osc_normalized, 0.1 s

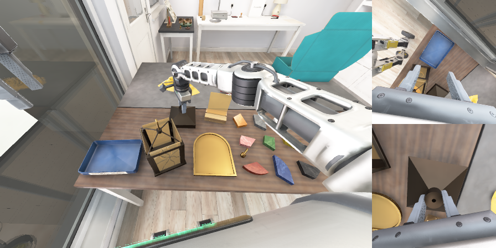R 590 -93 889, 0 -1 -100, 99 17 0, 35. L 393 266 1182, 0 0 -100, 98 20 0, 60. Base. Head -11 50. Camera 115 -15 1340, 62 -13 -77, -20 -98 0

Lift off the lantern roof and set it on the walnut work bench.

[0.003, -0.001, -0.012, 0.000, 0.000, 0.000, 0.55, 0.000, 0.000, 0.000, 0.000, 0.000, 0.000, -0.09, 0.000, 0.000, 0.000, 0.000, 0.000]
